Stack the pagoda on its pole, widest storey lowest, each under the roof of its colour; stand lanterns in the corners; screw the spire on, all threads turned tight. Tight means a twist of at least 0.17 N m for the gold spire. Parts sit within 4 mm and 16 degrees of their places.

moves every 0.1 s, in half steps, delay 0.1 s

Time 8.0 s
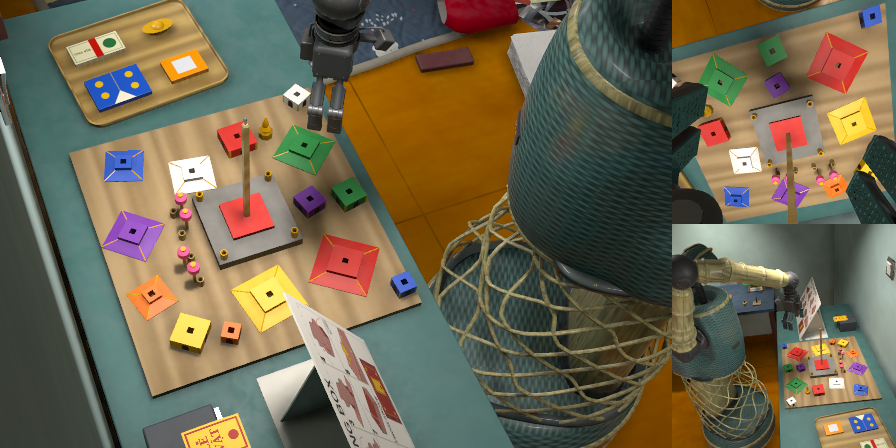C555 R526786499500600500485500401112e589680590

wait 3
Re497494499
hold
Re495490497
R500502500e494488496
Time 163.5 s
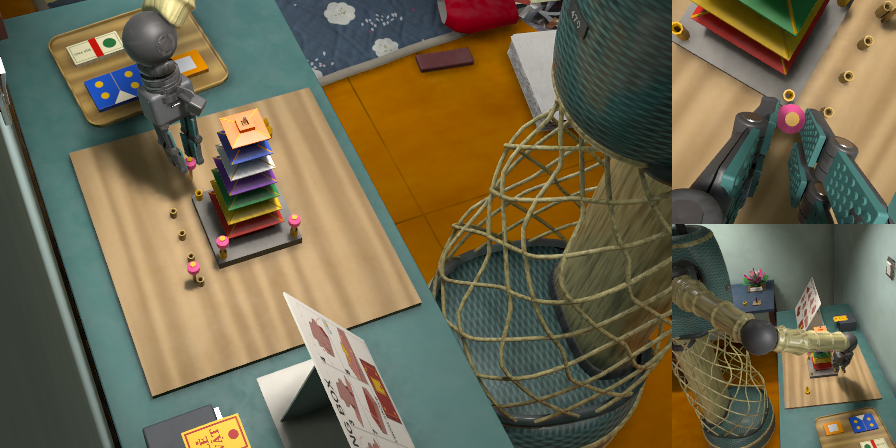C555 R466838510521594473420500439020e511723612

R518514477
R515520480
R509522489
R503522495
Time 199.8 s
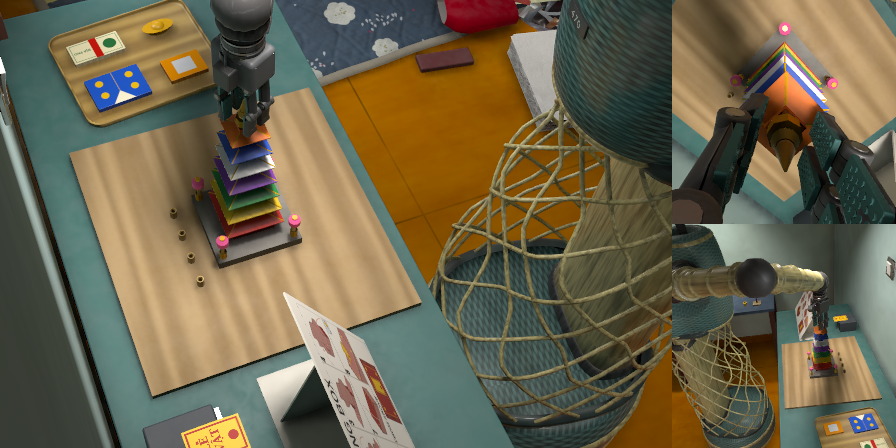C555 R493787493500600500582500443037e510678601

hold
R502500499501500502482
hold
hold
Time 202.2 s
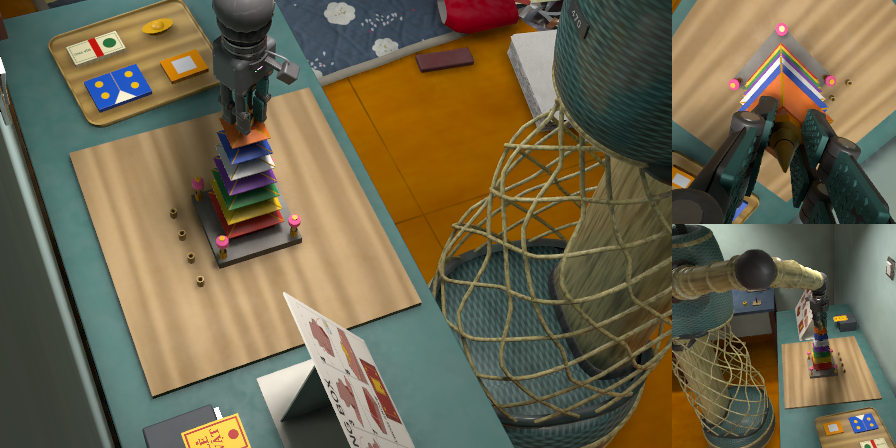C555 R494787493500600500428500430023e511673598

R500506500499592498500
R500506500501594497500
R500506500501592497500
R500504500500582500500
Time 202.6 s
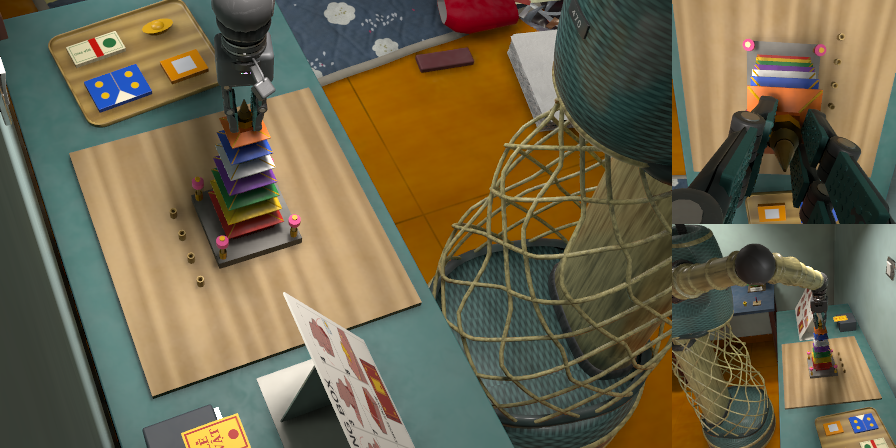C555 R493787493500600500400500493023e511669596

R500504500500568500500
R500504500500540500500
hold
hold
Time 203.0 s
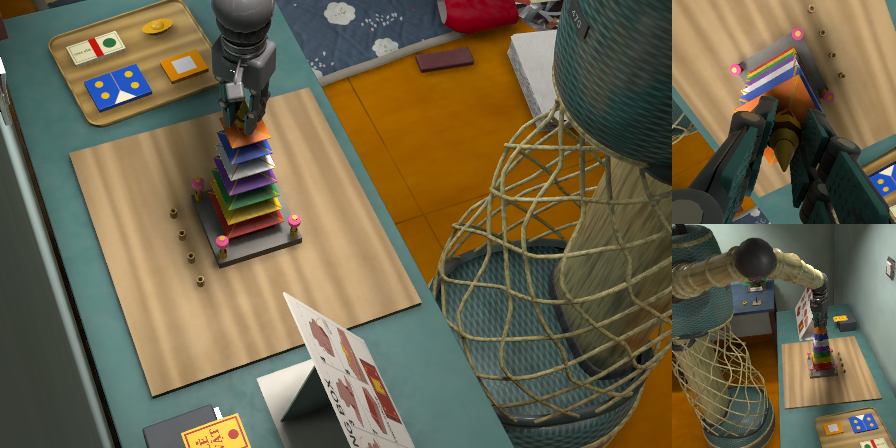C555 R493787493500600500409500541023e512666594

hold
R500506500500526500500
R500506500500556500500
R500506500499576498500
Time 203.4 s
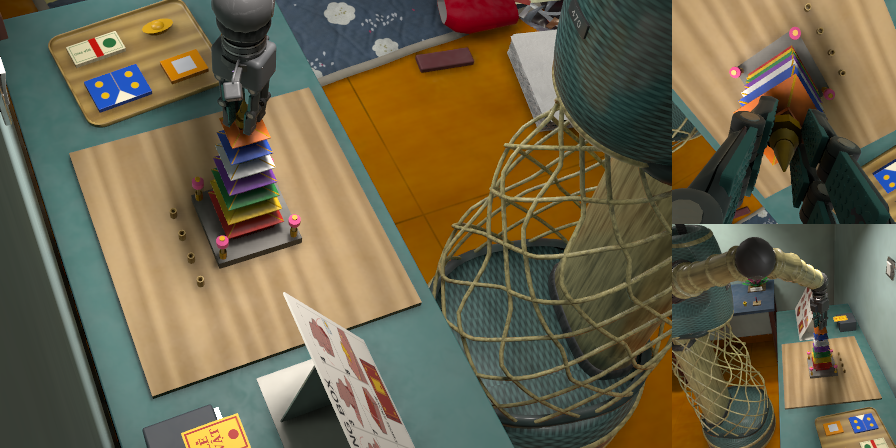C555 R493787493500600500413500549023e512666594

R499506498499588498500
R499506498499592498500
R499506498500592500500
R499504498500594500500
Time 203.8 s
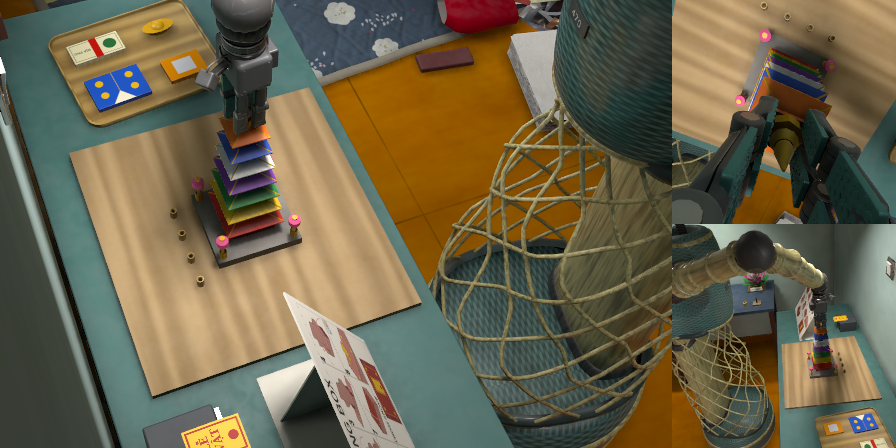C555 R493787493500600500459500591023e513662591

R499504498499592498500
R499504498499582498500
R499504498500568500500
R499504498500538500500
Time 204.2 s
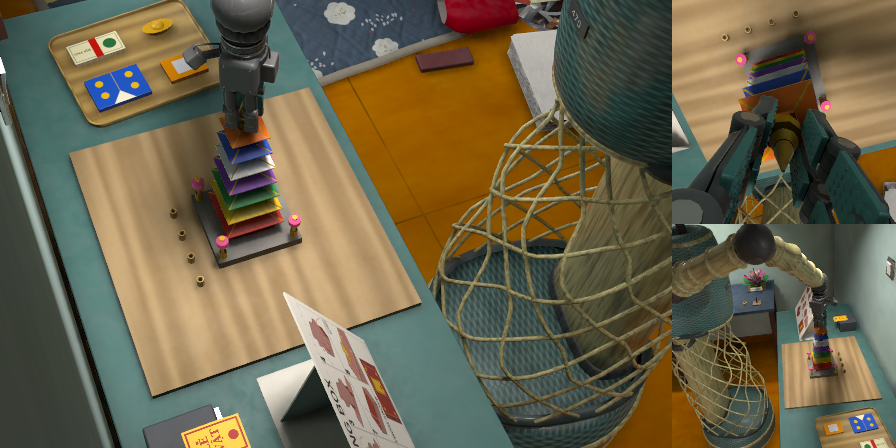C555 R493787493500600500525500597023e514657587

R499504498500512500500
hold
hold
R499504498500530500500
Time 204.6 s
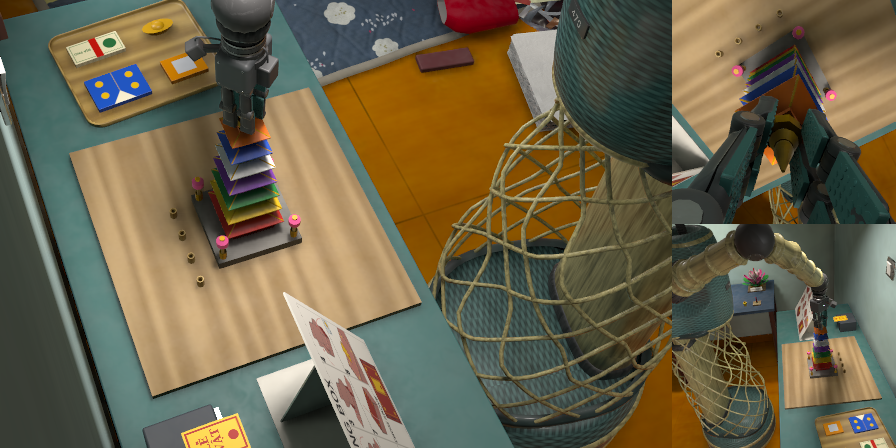C555 R493787493500600500542500591023e514655586

R499504498500562500500
R499504498500582500500
R499504498499594498500
R499504498499588498500e508476474
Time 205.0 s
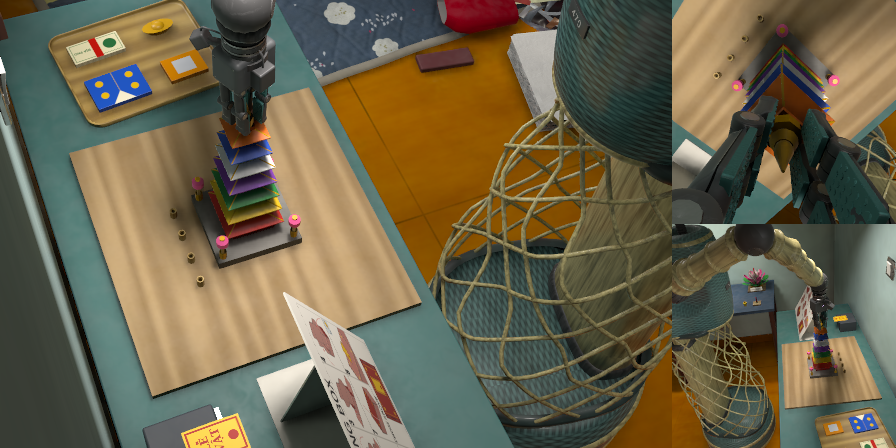C555 R493787493500600500574500568023e515652582

R499502498500574500514
R499502498500542500500
hold
R500500500500502500500
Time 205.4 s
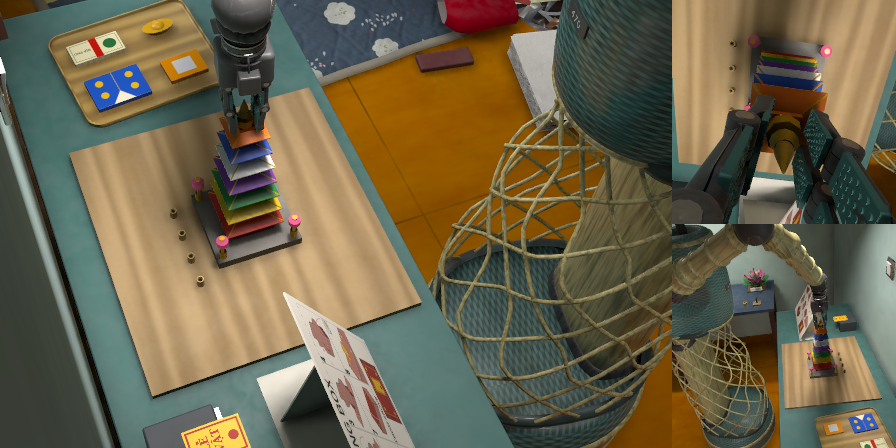C555 R493788493500600500598500521036e517647577

hold
hold
R501500497
hold
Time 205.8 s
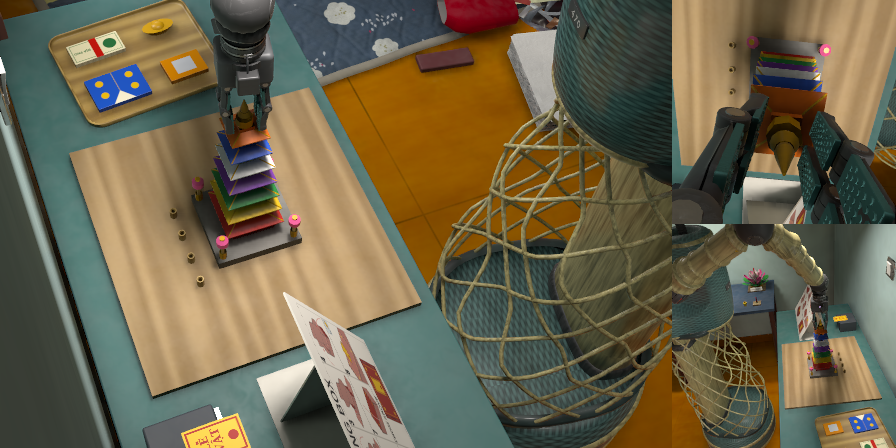C555 R493788493500600500598500520037e517647577

hold
R500500500500470500500
R502498499500438500500
R501500502501416502500
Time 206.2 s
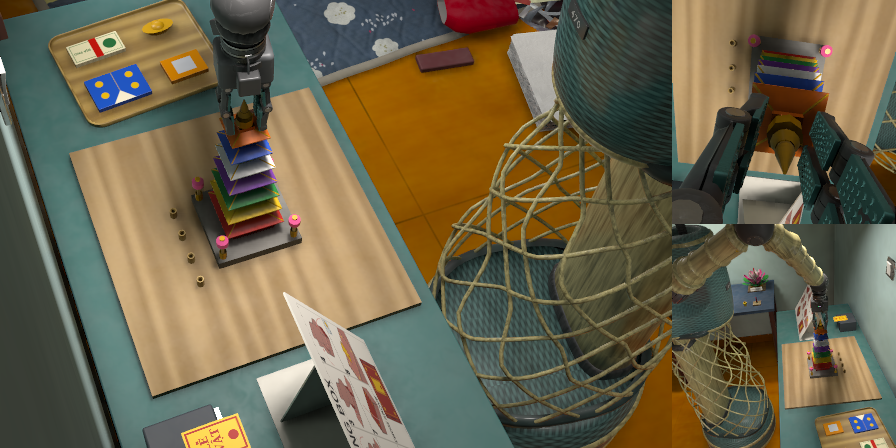C555 R493788493500600500596500529037e517648578

R500500500501404502500
R500500500500400500500
R502500499500400500500
R500500500501400502500
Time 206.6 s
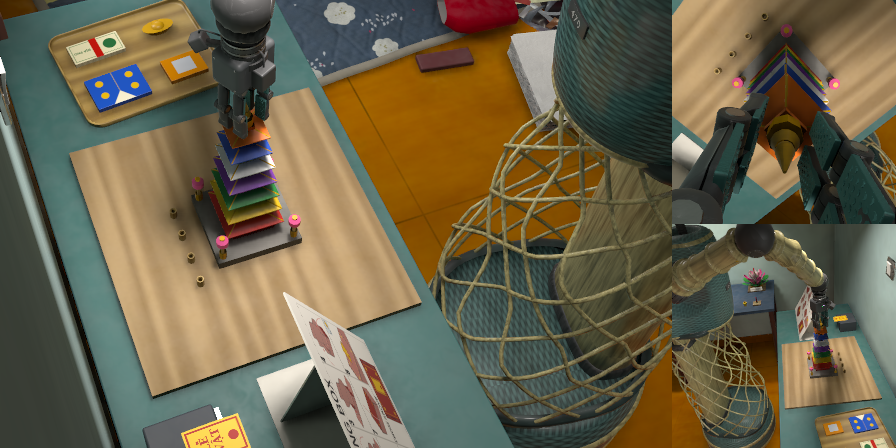C555 R493788493500600500555500584037e514655585

R500500500501398502500
R501500497501398502500
R502500499501400502500
R502500499500398500500
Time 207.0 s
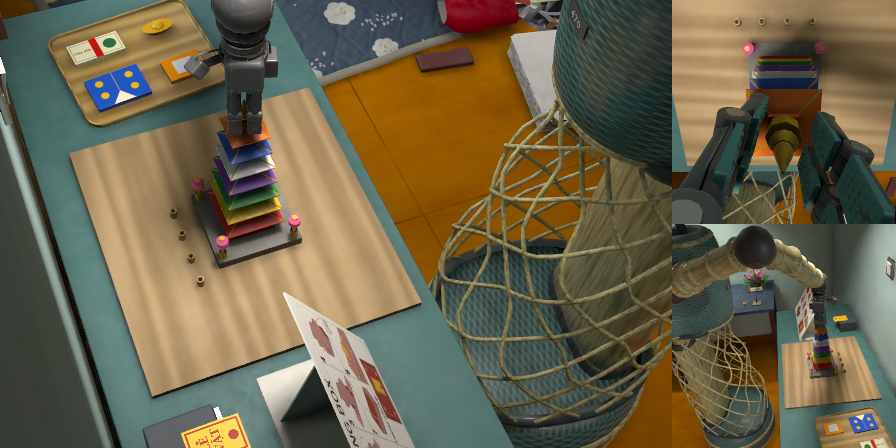C555 R493788493500600500481500598037e513660590

R500500500502398499500
R500498500501398502500
R500500500501398502500
R500500500500400500500
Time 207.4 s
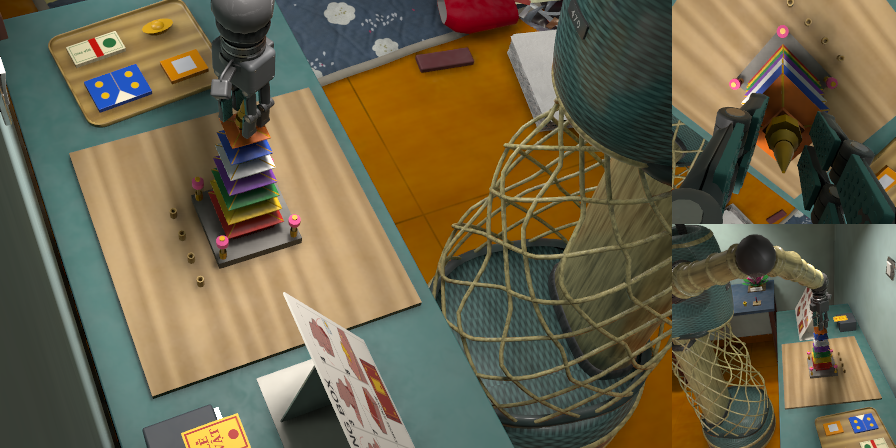C555 R493787493500600500413500549037e512666594

R500500500500398500500
R500500500500398500500
R501498497501400502500e496522512
R502498499501400502500
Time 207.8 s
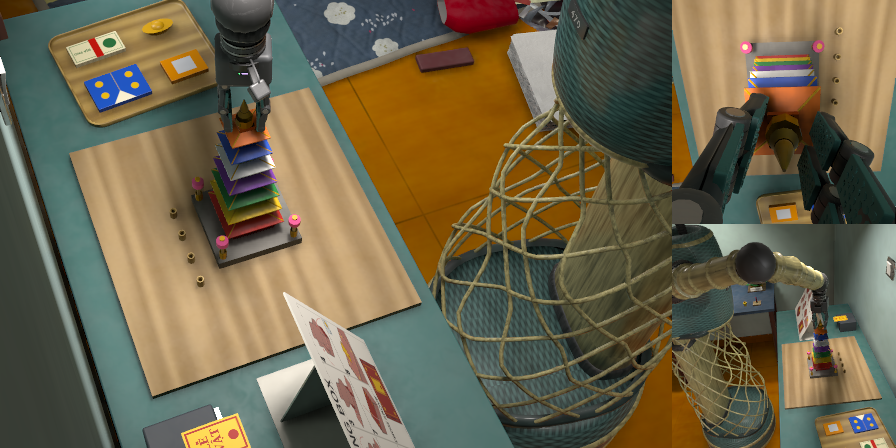C555 R493787493500600500401500483037e511670596

R502500499501398502500
R500500500500398500500
R500500500502400499500
R500500500501398502500
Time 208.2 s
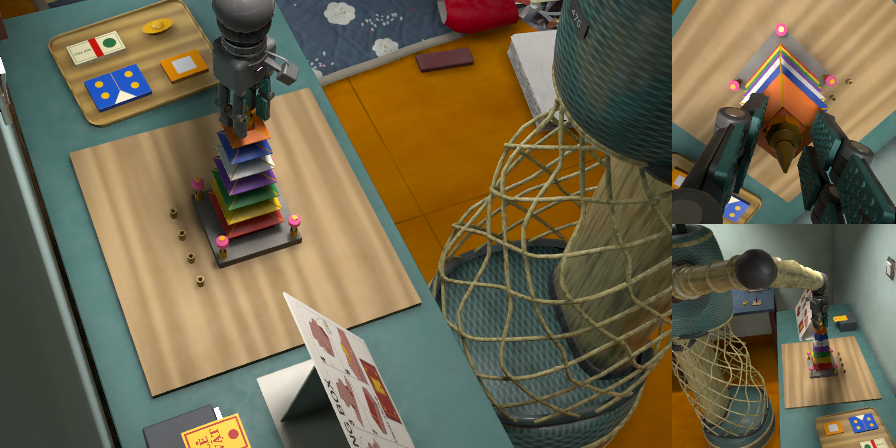C555 R494787493500600500441500419037e511673599

R501500497501398502500
R502500499501400502500
R500498500500398500500e499518509
R500498500500398500500
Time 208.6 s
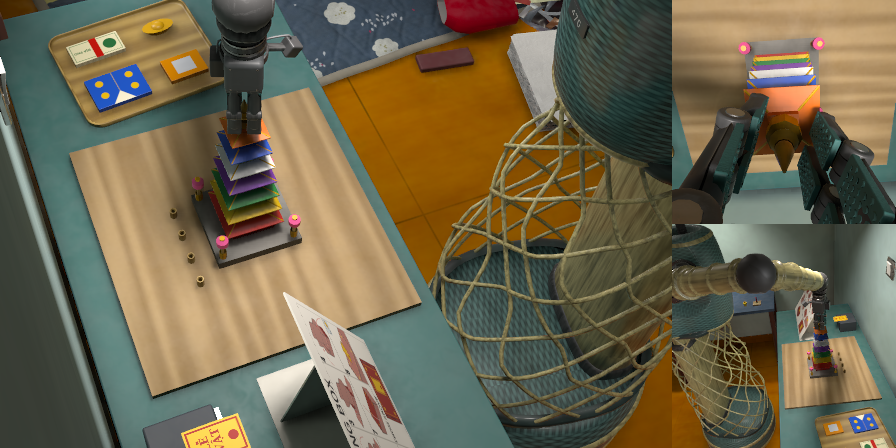C555 R494787493500600500514500401037e510676600

R500500500501400502500
R502500499501412502500
R501498497500428500500
R499500498500458500500
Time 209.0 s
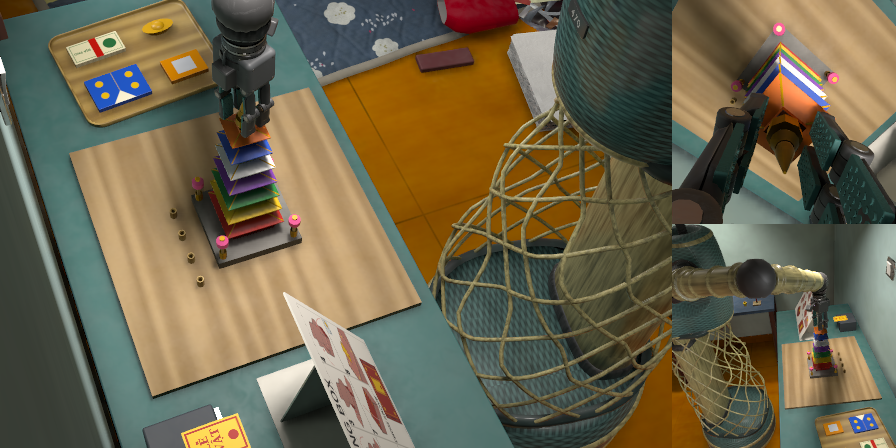C555 R494787493500600500576500435037e510678601

hold
R500500500
R502498499500500500482
hold
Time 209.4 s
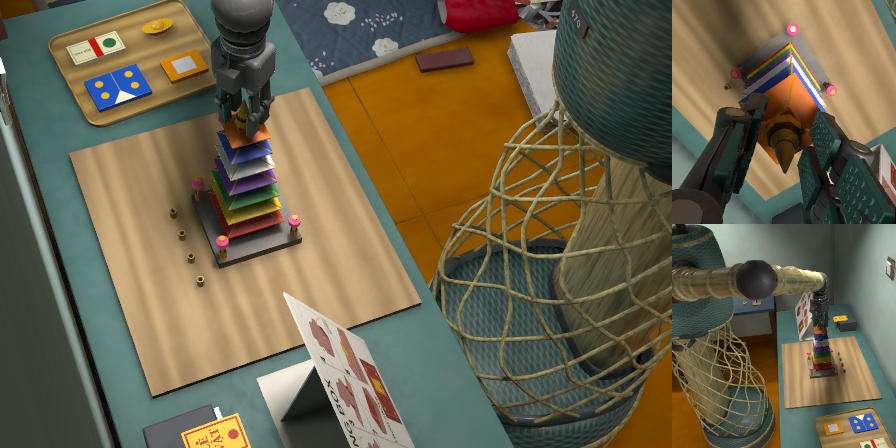C555 R493787493500600500587500451037e510679602

hold
hold
R500500500500504500500
R500500500500522500500
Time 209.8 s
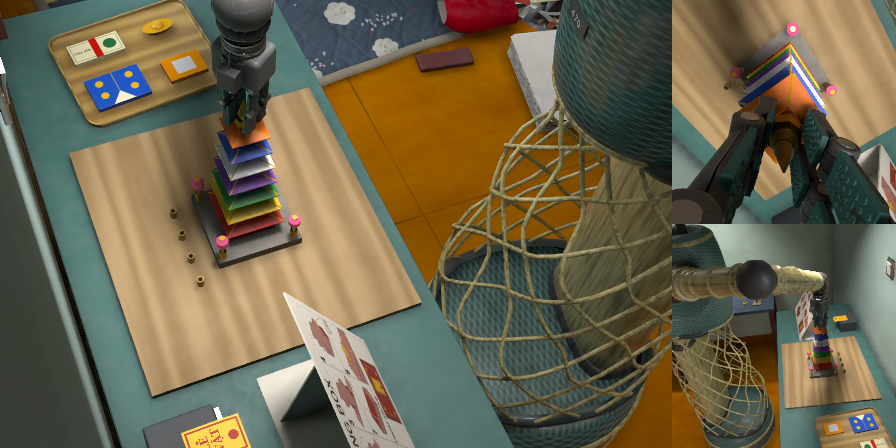C555 R494787493500600500587500451023e510679602

R500502500500544500500
R500504500500562500500e499502498
R500504500500572500500
R500504500500568500500
